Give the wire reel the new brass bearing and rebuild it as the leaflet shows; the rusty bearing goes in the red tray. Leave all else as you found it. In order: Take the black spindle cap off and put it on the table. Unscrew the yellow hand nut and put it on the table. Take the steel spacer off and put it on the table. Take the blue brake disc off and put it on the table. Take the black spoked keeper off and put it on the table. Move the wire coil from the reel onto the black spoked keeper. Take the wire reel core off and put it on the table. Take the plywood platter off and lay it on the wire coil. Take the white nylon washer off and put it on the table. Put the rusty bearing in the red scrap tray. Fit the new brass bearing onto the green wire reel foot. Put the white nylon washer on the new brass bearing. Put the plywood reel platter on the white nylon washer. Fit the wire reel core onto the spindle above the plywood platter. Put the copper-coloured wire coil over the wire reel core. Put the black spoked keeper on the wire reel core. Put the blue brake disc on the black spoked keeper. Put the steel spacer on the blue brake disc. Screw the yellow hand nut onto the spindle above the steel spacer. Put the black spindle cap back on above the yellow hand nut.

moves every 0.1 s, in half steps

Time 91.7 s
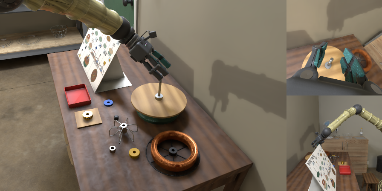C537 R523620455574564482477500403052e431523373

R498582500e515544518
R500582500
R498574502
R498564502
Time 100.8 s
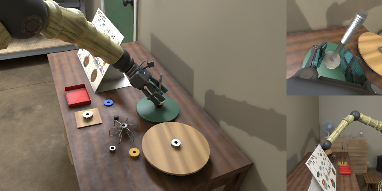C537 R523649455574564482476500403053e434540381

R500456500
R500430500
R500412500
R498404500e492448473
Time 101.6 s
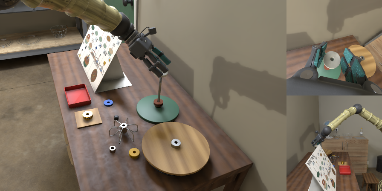C537 R522612455575564483477500403053e431521371

R437456517500488500500e472448486
R418488522500484500500e466456495
R409520525500482500500e467468503
R414548524500484500500e474484514
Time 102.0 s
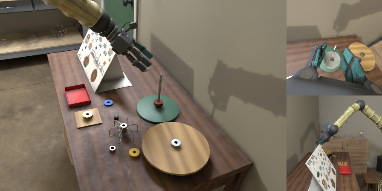C537 R504612460577564493490500401053e424511369

R424562521500486502500e481498521
R435578517500488502500e488512529
R445588514500490500500e491524533
R460592512500490500500e496534538
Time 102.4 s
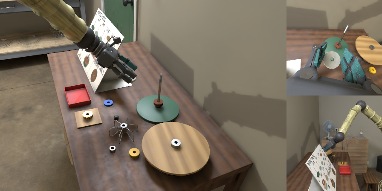C537 R490630463577564499499500400053e420513376

R469596507e500542538
R477600505500496500500e504550539
R483600504500496500500e507556537
R492590503e507554531
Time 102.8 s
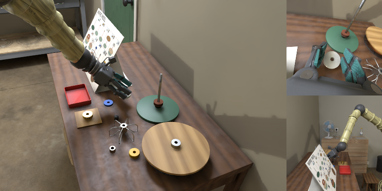C537 R486652464577564501502500400053e421524385

R496574501e508548525
R498548500e506532517
R498524500500498500517
R498510500
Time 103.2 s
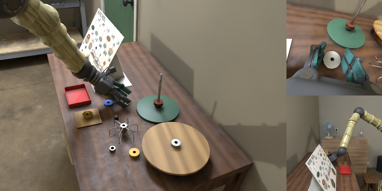C537 R485661465577564502502500400067e422532389

hold
hold
hold
hold
R500480500
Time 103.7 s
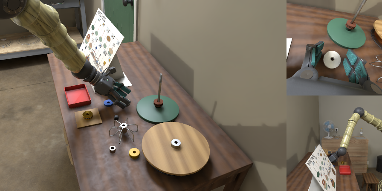C537 R485662464577564502503500400070e422532389

R500460500
R504434499500502500500e498460475
R513416496500504500488e499452465
R525408494500506500500e500450462
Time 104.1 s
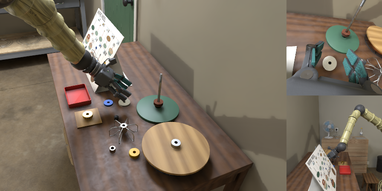C537 R487648464577564501501500400070e421524384

R534410491500508502500e504458462
R544412488500508500500e508466463
R552418488500510500500e511474465
R559424484500512500500e515484470
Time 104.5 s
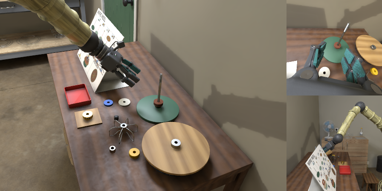C537 R496629462576564496495500400058e423516376

R565430483500514500500e516492474
R571436482500514500500e517500478
R574442481500514498500e518506485
R574454479500516498500e522516489
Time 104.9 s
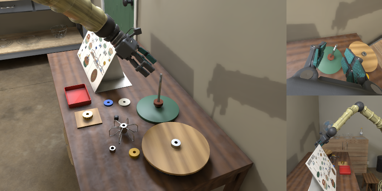C537 R512615458575565488484500401058e427516371

R569466482500514500500
R548490489500510500500
R523508493
R506508499
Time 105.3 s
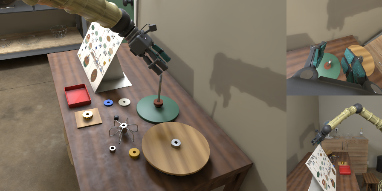C537 R523612455574565482476500403058e430520370

hold
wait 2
R500500500
hold
hold
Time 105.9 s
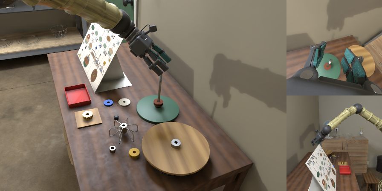C537 R523612455574565482477500403058e430520370

R500516500
R500536498
R500560500
R500574500e513538520
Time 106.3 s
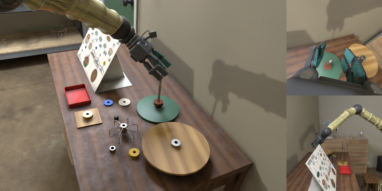C537 R523620455574565482477500403058e431523373

R500580500e513542520
R500580500e511544522
R498580502e509544522
R498578502e509544522
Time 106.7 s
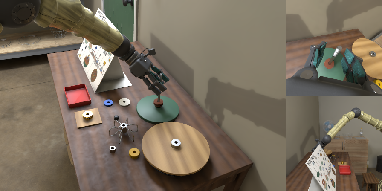C537 R523638455574565482477500403058e434533377

R498570500e509542520
R500560498e506536517
R500542498e504526511
R498526500e505518505
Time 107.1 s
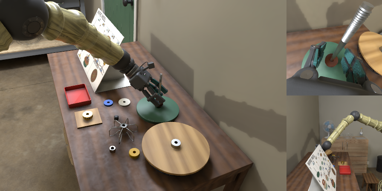C537 R523651455574565482476500403058e435541381

hold
R498502500
R498500500500500500474
hold
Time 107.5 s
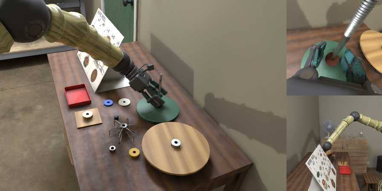C537 R523653455574565482477500403057e435542381

hold
hold
hold
hold
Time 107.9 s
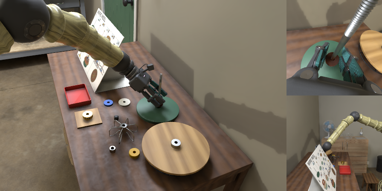C537 R523653455574565482477500403041e435542381

R500478500
R500454500
R498430500
R498416500e493454479
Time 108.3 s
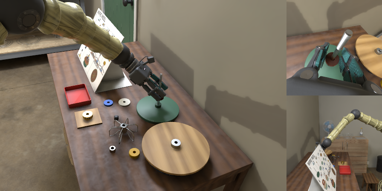C537 R523642455574565482477500403041e434536379

R500410500e494452475
R500410498e493454477
R500410500e489456478
R498410500e489458478
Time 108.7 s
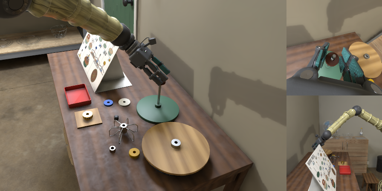C537 R523622455574565482477500403041e432526374

R494412501e487456478
R483418504500496500500e483454479
R446446510500486500500e473444480
R410476519498478498500e464442481
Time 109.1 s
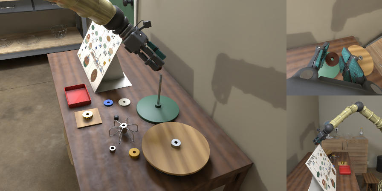C537 R515608456576564488484500401041e428515368

R396496523498476498500e463448489
R396508523500476502500
R400516522500476502500
R398520521500476502500e468468499
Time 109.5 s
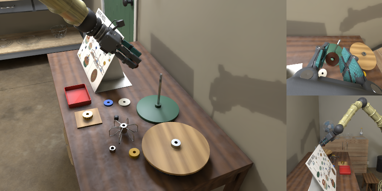C537 R492610461577564502503500400041e419504367

R398524523500474502500e472474500
R398528523500474502500e469478504
R402532520500476500500e470484510
R402534520500476500500e472488514
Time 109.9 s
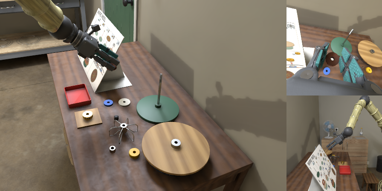C537 R470616466575564517522500402041e412499368

R402538522500476500500e473492518
R406542521500476502500e477498521
R408550519500478502500e480506525
R411556517500478500500e483514530
